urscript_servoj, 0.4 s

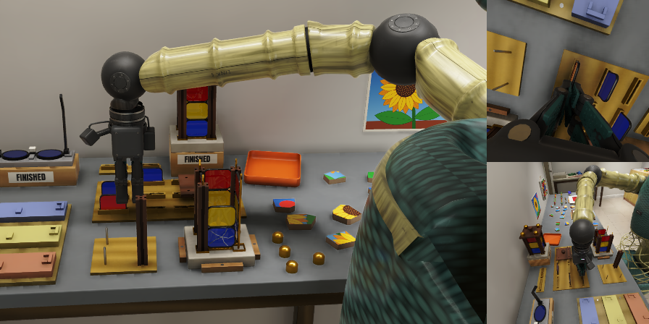R joints 107 -13 73 67 113 78 -13, 707 375 847, 0 0 -100, 100 -4 0, 3. Torso joints 481. Base. Camera -481 383 1426, 90 -17 -40, -17 -98 3
servoj([1.8607, -0.2218, 1.2767, 1.1715, 1.9808, 1.3656, -0.2216])
rq_move(249)
set_torso([0.481])
set_base([0.000, 0.000, 0.0000])

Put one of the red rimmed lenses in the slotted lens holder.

servoj([1.8606, -0.2226, 1.2767, 1.1728, 1.9807, 1.3651, -0.2195])
rq_move(215)
set_base([0.000, 0.000, -0.0001])
